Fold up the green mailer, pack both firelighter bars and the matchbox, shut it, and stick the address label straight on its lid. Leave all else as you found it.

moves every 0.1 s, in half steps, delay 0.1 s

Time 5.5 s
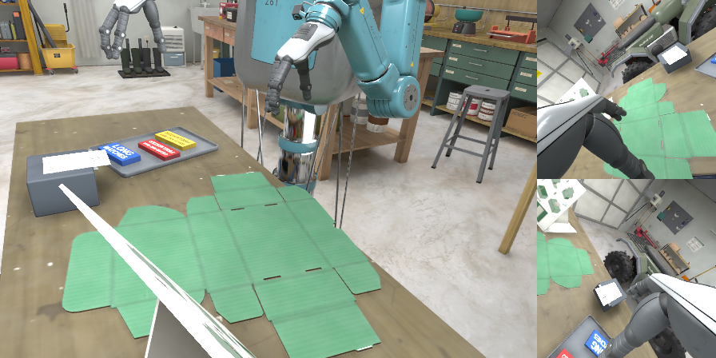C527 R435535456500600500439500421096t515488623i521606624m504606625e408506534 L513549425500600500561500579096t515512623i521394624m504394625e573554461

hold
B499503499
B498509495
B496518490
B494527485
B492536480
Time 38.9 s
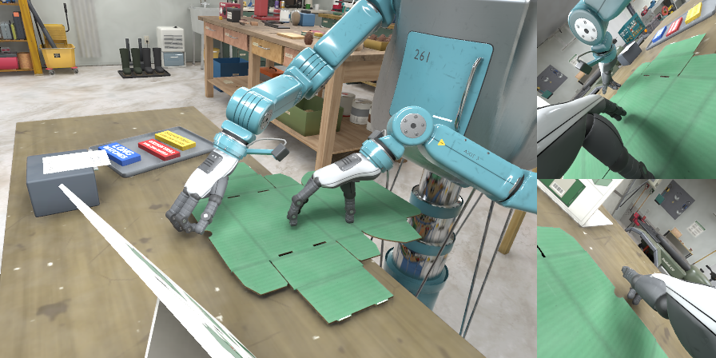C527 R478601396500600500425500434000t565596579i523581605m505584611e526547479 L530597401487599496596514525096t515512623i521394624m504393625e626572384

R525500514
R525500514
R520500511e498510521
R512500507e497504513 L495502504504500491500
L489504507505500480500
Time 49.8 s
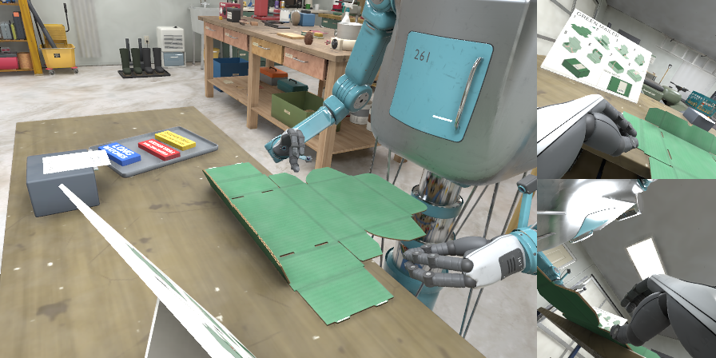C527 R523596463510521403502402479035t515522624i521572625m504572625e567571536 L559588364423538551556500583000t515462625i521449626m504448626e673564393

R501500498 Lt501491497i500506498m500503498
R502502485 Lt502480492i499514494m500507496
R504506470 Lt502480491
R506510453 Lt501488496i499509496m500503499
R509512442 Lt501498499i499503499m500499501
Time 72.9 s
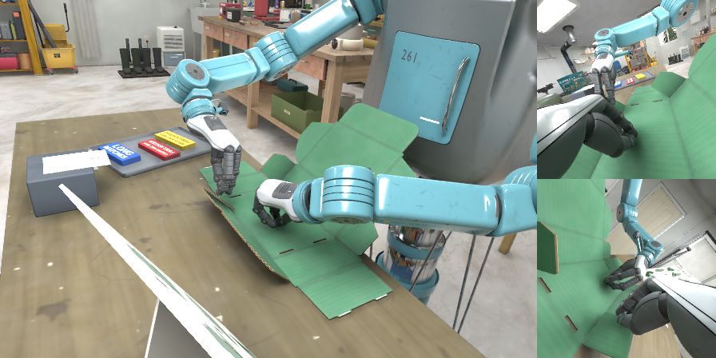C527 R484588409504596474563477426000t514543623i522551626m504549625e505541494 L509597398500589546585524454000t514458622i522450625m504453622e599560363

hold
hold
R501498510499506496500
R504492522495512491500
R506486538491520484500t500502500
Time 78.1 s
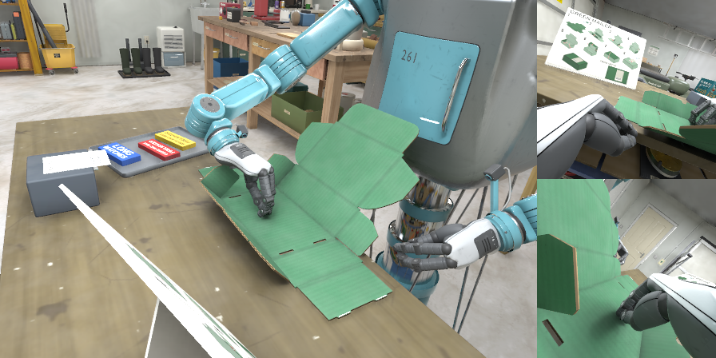C527 R503598408526593476563465431000t513549621i521550625m504549624e511548490 L562596378426550546553500585000t513458623i522450625m504450625e674558405

Rt505520489i498482491m500492497 L486508531e488506530
Rt503512493i499487494m500495498 L471504537500502500500e479512522
Rt502504497i500493497m500498500 L457494531500510500500e471522500
Rt501496500i500499500m500500502 L446480508500522500500e468528444
Rt500494501i499501501m500501502 L443468489500536500500e467526387
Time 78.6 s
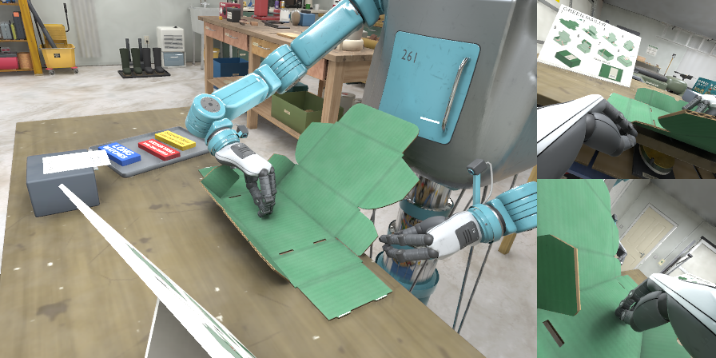C527 R503598408526593476563465431000t514549621i524549625m503549623e511548490 L556596385427550547555500584000t513458623i522450625m504450625e670560409

Rt501500499i499497499m500499501 L444466486500546500500
Rt502513495i498488495m501496499 L443470495500552500500
Rt504524488i497481490m501492497 L444478509500554500500
Rt504524488 L449484520499552498500t501499499
Ri496483491 L457490531499552498500
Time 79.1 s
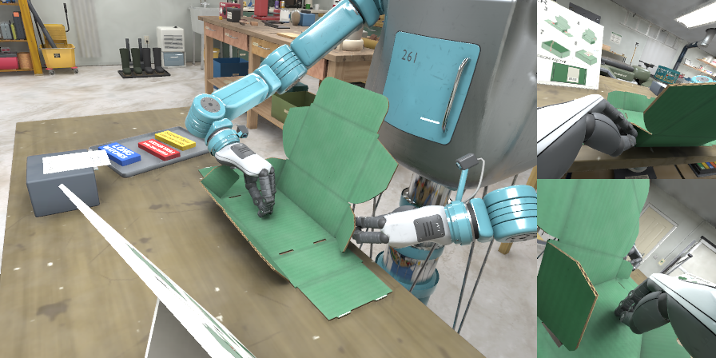C527 R503598408527593476563465431000t514549620i523548625m503549623e511548490 L542589386453550573584500554000t513459623i522451625m504450625e657563373

Rt506521489 L461494540500552500500i500501500
Ri499483491m503491497 L470506548502554501500
L478518556502552501500
Rt506522489 L486526554500546500500
Rt504519490i499487493m500494498 L491526542500534500500t502497499
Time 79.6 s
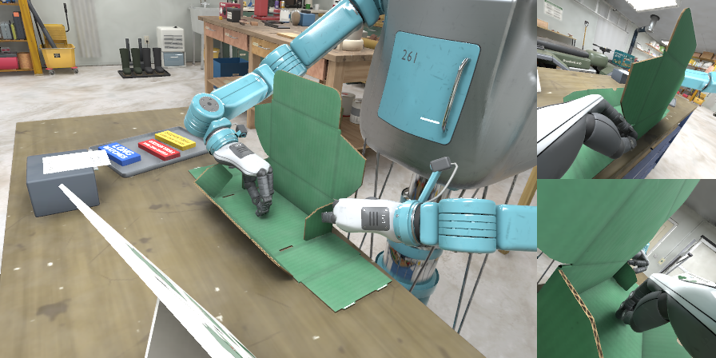C527 R503598408526594477563465431000t514550621i521546624m504548623e511548490 L536589396492550586600500509000t513461623i521454624m505452623e635563360

Rt502511494i499492496m499496499 L495510518502510499500t501497499i501497501
Rt501504497i501496499m499499501 L498494494501484498500
Rt501496500i503502501m500502503 L504482470499462498500
Rt500493501i501504501m500503503 L511478449500450500500e577492510
Rt499494501i500504501 L523486442502446499500
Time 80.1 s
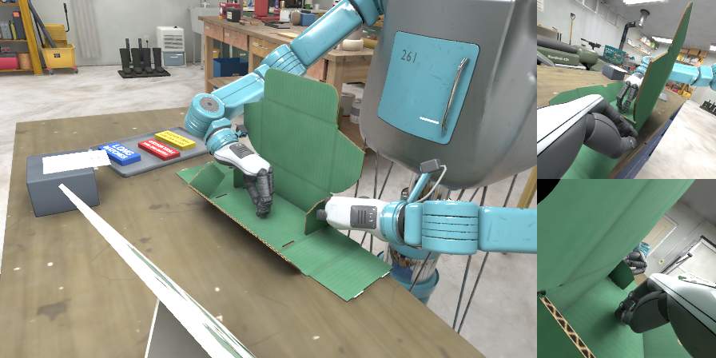C527 R503598408526594477563465431000t514549620i523547624m503548622e511548490 L536589397493550586600500509000t513461623i522452625m504451624e635563360

Ri501503501m499504504 L529496440500452500500i500499500
Rt498495501 L519496435490476501500
Rt498494501 L503492429479502499500
Rm498505504 L479486425468522498500
Rt498495501 L463480425460536498500
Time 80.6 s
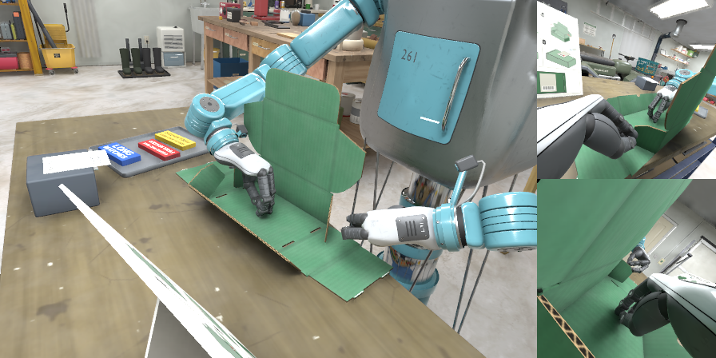C527 R503598408526594476563465431000t514547620i524551626m503547622e511548490 L540586380469556577593503536000t513460623i522453625m504450624e649559359

L456480429456542500500
L458484437457544501500
L461494448458544507500
L461502457459544511500
Ri499499500 L463506462460544513500t501498499
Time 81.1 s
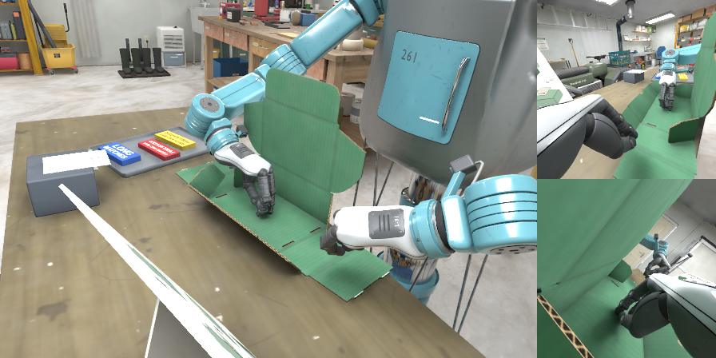C527 R503598408526594476563465431000t514545619i524552626m503547622e511548490 L531583362492582557599511497000t513461623i522453625m504450624e628552346

L463508462460544513500
L450520462464538512500
L434532462472532512500
Rt499496501 L423540463480524510500
L425542467485516506500
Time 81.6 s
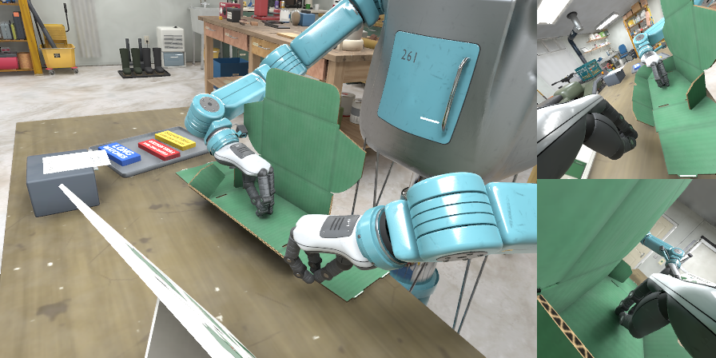C527 R503598408526594476563465431000t514545619i524551626m503547622e511548490 L518588351498596529589515457000t513461622i522453624m504450624e607547345

L439536475489510505500
Ri499499500 L458528482493508504500
Ri499498500 L478516489
hold
Rm498506505
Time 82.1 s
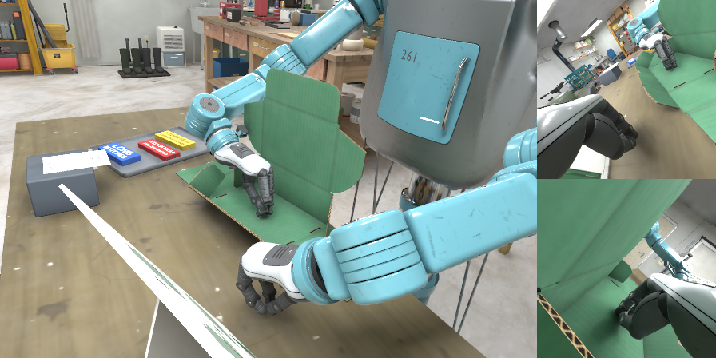C527 R503598408526594476563465431000t514544619i523551626m503547622e511548490 L505595345497598521583515447000t513461622i522453624m504450624e586541350

Lt501498499
Rt499497501
Li501497501
L501502498
L501504498
hold
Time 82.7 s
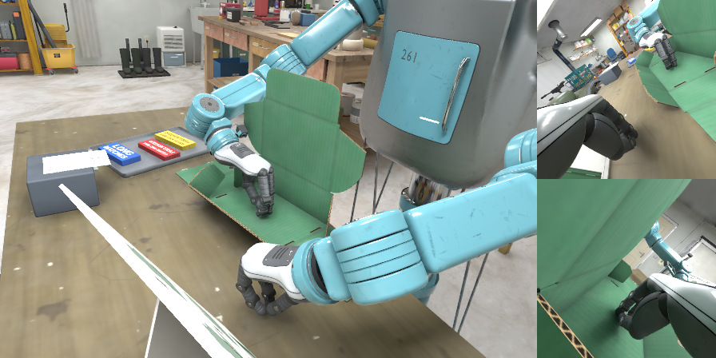C527 R503598408526594476563465431000t514544620i523551626m503547622e511548490 L505596345496598521584514447000t513461622i522452625m504450624e587541350

hold
Ri500498500 Lt501498500i500499500
hold
L506500500499496498500
L519496507499490498500
Rt501509497i498492497m499502502 L537492515501482498500
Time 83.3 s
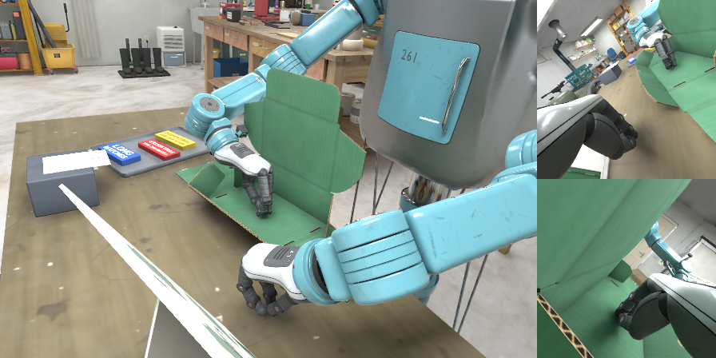C527 R503598408526594476563465431000t514543620i523549625m503547622e511548490 L505596345497598521584514448000t513461622i522453624m504450624e588542350

Rt502520492i497485493m500498500 L556486522503476497500
Rt504526488i497482490m500496498 L569482527503470497500
Rt504524489i498482490m501495499 L579480532503464497500
Rt506523489 L583478537505462496500
Rt506522489m501494498 L584478541505464496500
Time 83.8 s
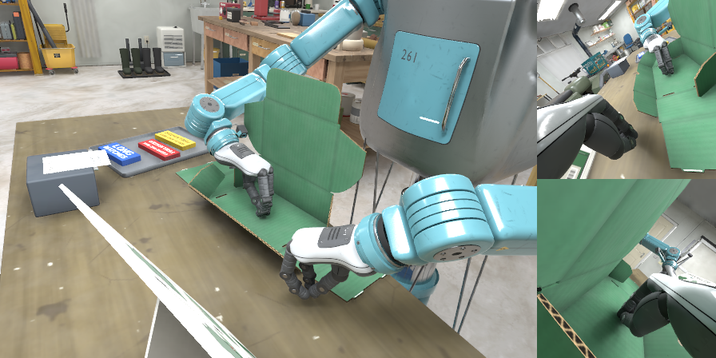C527 R503598408526594477563465431000t512548619i519550625m502547622e511548490 L521592351494598520595512470000t513461622i522453624m504450624e616550345

Rt506522489m502494498 L579484545503468497500
L573496555501474498500
Rt505517492i500485492m501495499 L569506562498480499500
Rt503509496i500490496m501498501 L568512566496484499500
Rt502502499i502495498m500500502 L566514567496486499500
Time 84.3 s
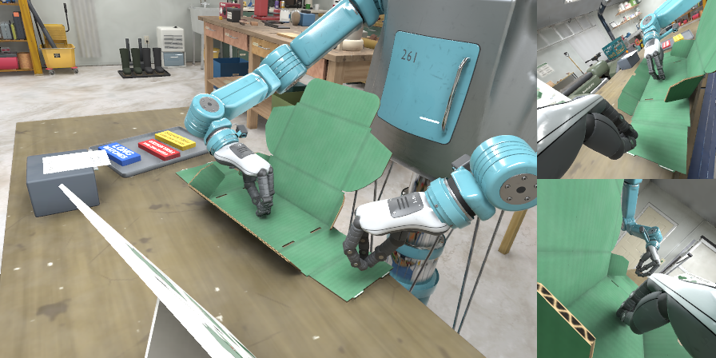C527 R503598408526594477563465431000t513549620i520550625m503548622e511548490 L542589364490598519599510497000t513461622i522453624m504450624e642549346

Rt501494501i504499500m500503503 L563514564496486499500
L555518556496488499500
Rt499495501 L535526538498492501500
Rt499496501m499504504 L515532519498496501500
Rt500499500i499497499m500503503 L498530501499498498500
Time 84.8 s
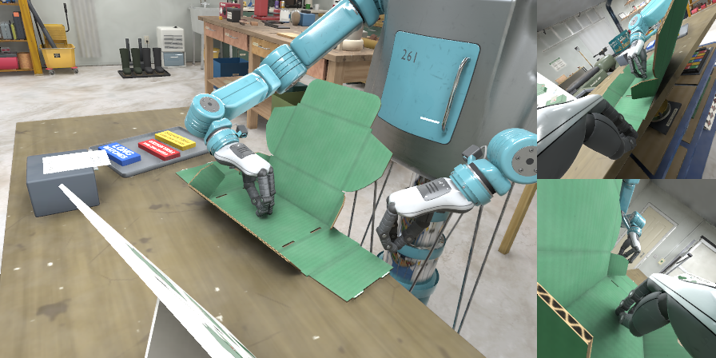C527 R503598408526594476563465431000t514546620i523552626m503547622e511548490 L557594380488598514599511509000t513461622i522453624m504450624e657552357

Rt501511496i498489496m500499501 L487524489
Rt503522490i497482491m501495499 L481514484
R504518501t504524489i497481490m501494498 L483506482500502500500i500497501
R504518499 L485500475500504500500
R507518494i499481490 L487500468498508501500
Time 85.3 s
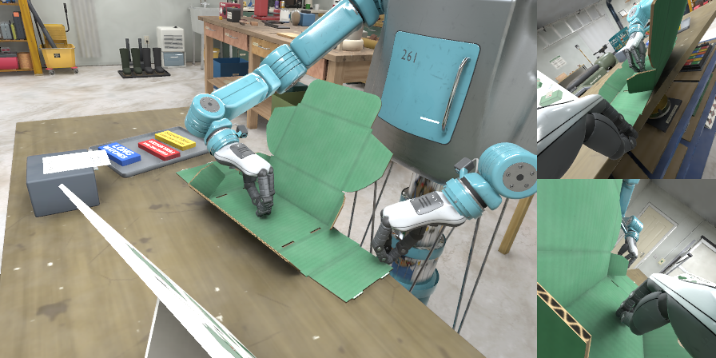C527 R503598408526594476563465431000t513549620i520550625m503547622e511548490 L555599378489598513599510509000t513461623i522453625m505452623e656554357

R508518492 L486500464498512501500
R509518489t506521489i499480490 L488500462500512500500
R509518487t504516492i499484493m501496499 L488502462500512500500i500499500
R511518487t503509496i500490496m501498501 L486502462500512500500t500498499
R510518485t502501499i501495499m501501503 L486502462500512500500t501495498i500501499m500499501
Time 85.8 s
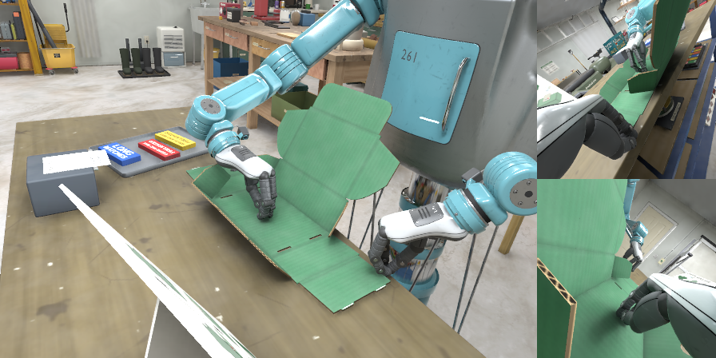C527 R504598405526594477563465431000t513550620i521550625m503547622e512547487 L552598370490599514599510499000t513461623i522452625m505453623e652548349

R511518487t501493501i502500500m500503503 L486502464500512500500t502482494i499508496m500503499
R509518489t499494501m500504504 L487502466501512502500t504471488i498515492m500507497
R507518494t499495501m499505504 L491498475501508502500t505469486i498516491m500507496
R506518498t500505498i499495498m499502503 L506492490502504499500i498515491
Rt502516493i498487494m500499501 L516488504506496500500
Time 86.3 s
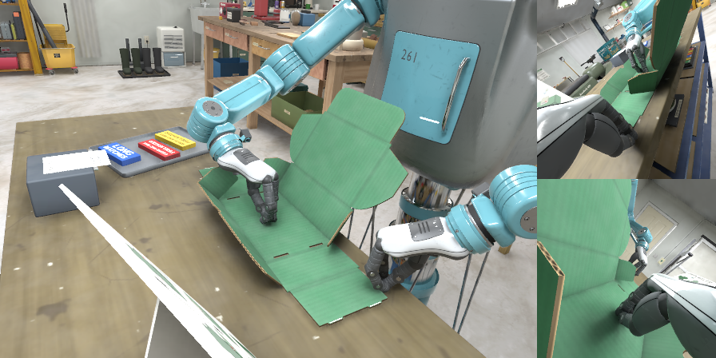C527 R505598402526594477563465431000t515546620i523551626m504545621e512547484 L550598361491598515599511490000t512456622i521454624m503452624e648543343

Rt503524488i497482490m500496499 L517490510518482505500
L513496509530470511500
Rt504522489i496486492 L512498507537462513500t507477488i499515492m503508496
Ri498484491m501496499 L510498508539460512500t505484492i500510495m502505497
Rt505520490 L510498508539460512500t504491496i501505498m502503499
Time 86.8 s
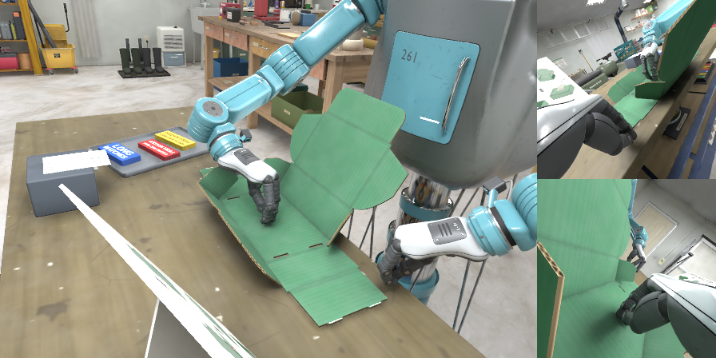C527 R505598402526594477563465431000t513550619i520548624m503546621e512547484 L553596364480593531598517511000t511454622i520453624m502451624e657541345

Ri499483491 L512500507539458514500t502499499i500499500m500501500
Rt506521490 L512500507539458514500t501504501i499495502m500500501
Rt504515492i499487494m501496500 L512500507539458512500
Rt503508496i500492497m501499501 L511500509539460512500t501503501
Rt502500498i501497499m501501502 L511502511539460514500
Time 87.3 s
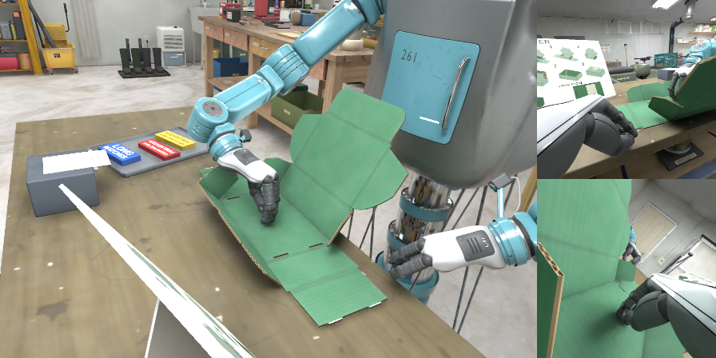C527 R505598402526594477563465431000t513551620i521548624m503546622e512547484 L555594367454574549583517553000t513456622i523450625m503449626e668548361

Rt501492501i503502501m500503503 L511502509539460514500t500501500
Rt499492501i501503501m500504504 L511502509536462511500i500501500
Rm499504504 L506500509527470509500
Rt498494501m499505504 L504500507518482505500
L501500502509492502500t501499500m501501499
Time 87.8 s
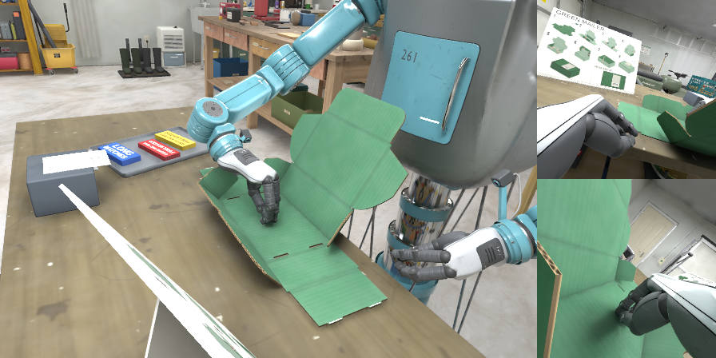C527 R505598401526594476563465431000t515548619i524550625m504545621e513547484 L558593370429550549558502581000t513458622i523450626m503450626e674556385

Rt497494501i501502501 L500502500
Li499501499
Rm498506505
hold
Rt497495501
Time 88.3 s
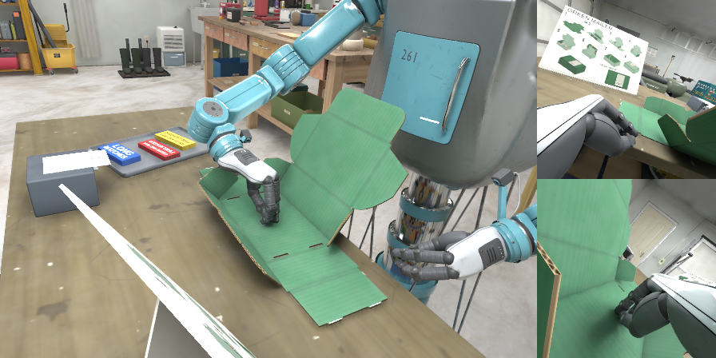C527 R505598401526594477563465431000t515547619i525552626m504545621e513547484 L558593370427548549555500583000t514458622i523450625m504450625e674557388

L498500501
Rt497495501
L498500501
hold
Rt497495502
hold
R502520506i499499500
R502522506 Li499502500
R502524506
Lt501499500
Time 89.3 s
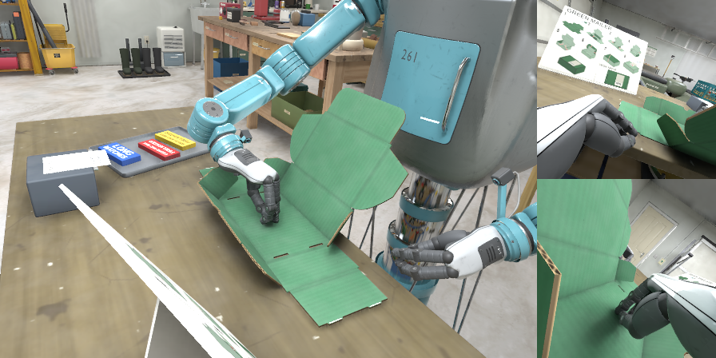C527 R506598401526594476563465431000t515546619i524552626m504544621e513547484 L558593370427548549555500583000t514458622i522449626m504450625e674557389

Rt497495501 Lt501498500
hold
L496500499
Ri500499500 L486500502501508502500
Rm498508506 L472500505503518503500
L463500508503526503500
Ri499499499 L458498512505530505500e459470372
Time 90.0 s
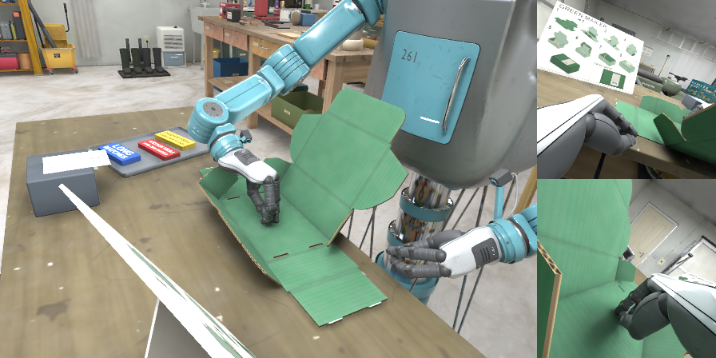C527 R506598401526594476563465431000t515545618i524552626m504544621e513547484 L555593371430547554561500580000t514458623i522450626m504450625e672556381

R502524506m497508506 L457498510505532505500t501499500e441454359
L457504503502530501500e442484418
Rt498495501 L457504501502528499500e449526487
L452494515505532503500i500502499e445542511
L447486517503532503500e436530495
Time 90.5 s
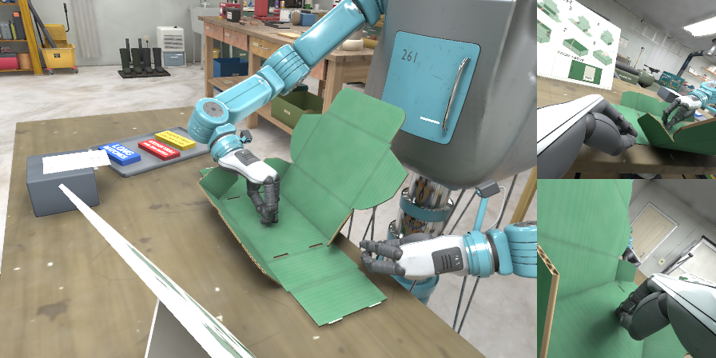C527 R506598401526594476563465431000t515544618i523550626m504544621e513547484 L545593374446543573580499560000t514458623i522450626m504450625e659553358

Ri501501500 L444482522501532502500e429518482
Rt497496501 L450484528500536500500
L456486537498542499500
L467490544493546498500
L476496550491546498500
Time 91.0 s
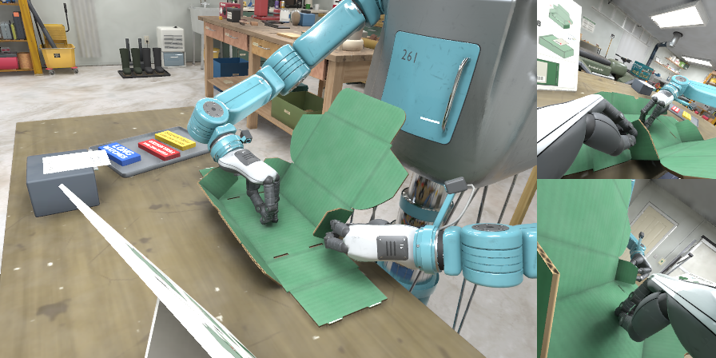C527 R506598401526594476563465431000t515544618i524550625m504544621e513547484 L533589382473541587595500530000t514458623i522450625m504450625e639559355

Rt497496501 L490508555491544498500
Rm497509506 L500518552491540498500
L505520542494532500500
Ri500502501 L505516528498522501500
L501504502502502499500
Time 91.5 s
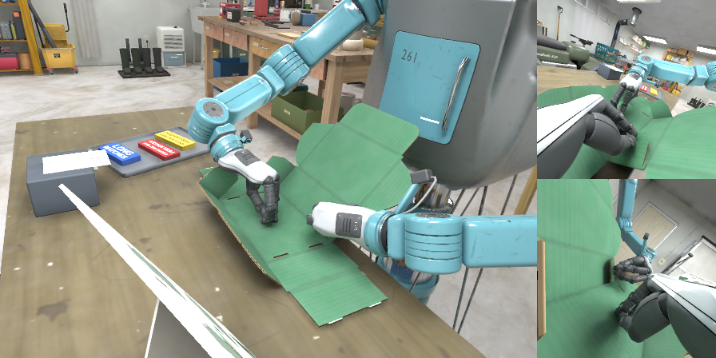C527 R506598401526594476563465431000t515543618i524549625m504544621e513547484 L532591395507548587600500492000t514458623i522450625m504450625e623560355

L496492478502484499500
Rt498495501 L493484458504468499500
L495484445506460500500
L504492439508456500500
L512500437506460500500
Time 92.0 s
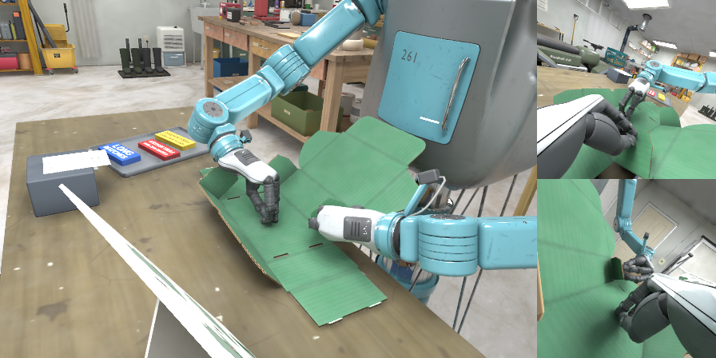C527 R506598401526594476563465431000t515543617i524551626m503544621e513547484 L531588389492546589600500508000t514458623i522450625m504450625e630559354

L518502437501472502500
Ri499500500 L516498436490488501500
Ri499499500 L498488438473508499500
L478478442458524499500
L471474446452530499500
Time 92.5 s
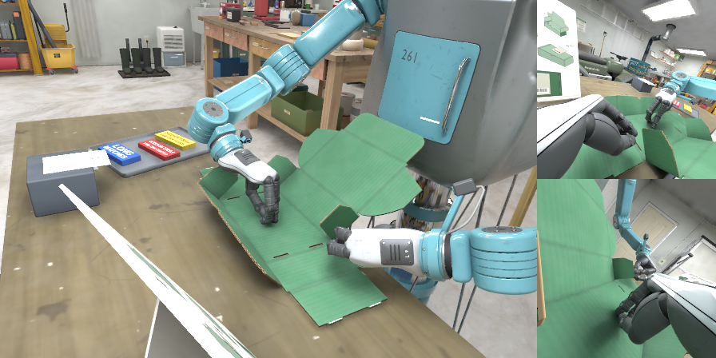C527 R506598401526594476563465431000t515541618i523551626m503545621e513547484 L534587373476552582597503526000t514458623i522450625m504450625e638555351

Ri499498499 L471476448452530501500
L468486453455534504500
L466494460459538509500
Rt498498501 L463500464462540512500
L464504466462540514500
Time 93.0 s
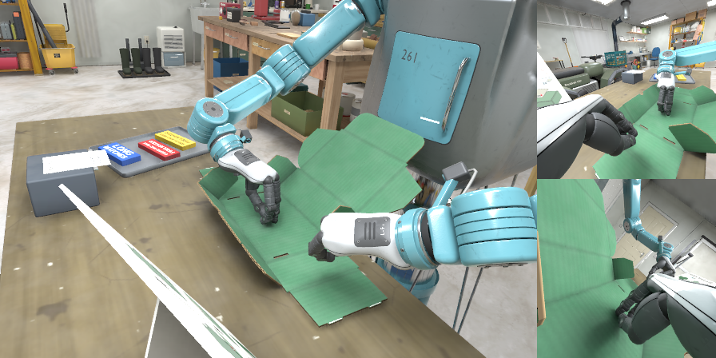C527 R506598401526594476563465431000t515541618i522551626m503545621e513547484 L527583359495581558599511493000t514458623i522450625m504450625e622548342

Ri499497499m497508506 L464508466462540514500
L460512467464540514500
L443524468472532512500i500501500
L429536470480524510500
L431538475486518508500t500499499
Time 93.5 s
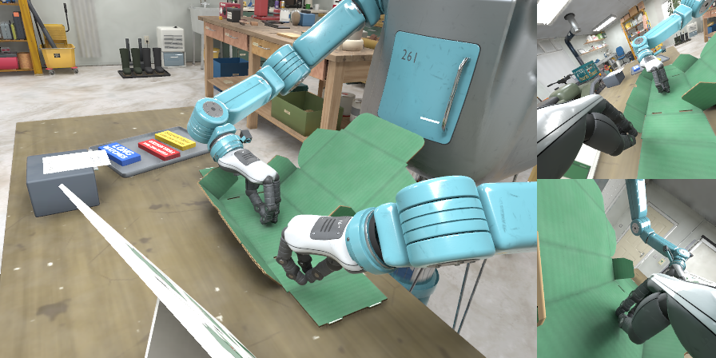C527 R506598401526594476563465431000t514541618i522551626m503545621e513547484 L516587349500595530588515455000t514458623i522449626m504450625e603543343

L438536478489512505500i500502499
L449532481491508505500
L463524485495506504500
L479514491496504501500i499502500
L493508496
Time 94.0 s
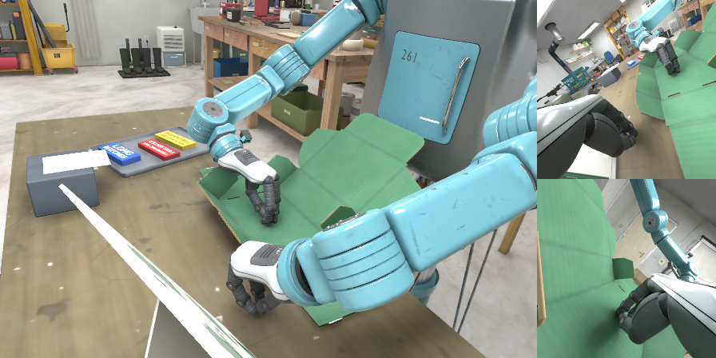C527 R506598401526594476563465431000t514541618i522551626m503545621e513547484 L501595344498597522581515443000t514458622i523450625m504450625e576532353

Lt501498500
hold
hold
hold
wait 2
L499504498
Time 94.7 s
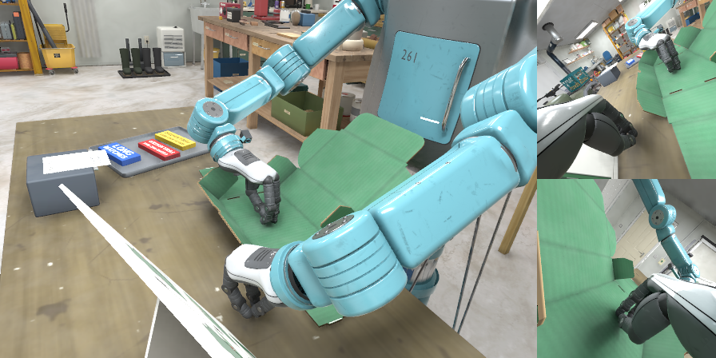C527 R506598401526594476563465431000t514541618i522551626m503545621e513547484 L500595343498598521581514443000t514458623i522450626m504450625e572528355

hold
hold
hold
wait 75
L486506508500494500500e517522495
L477512521500488500500e531542492
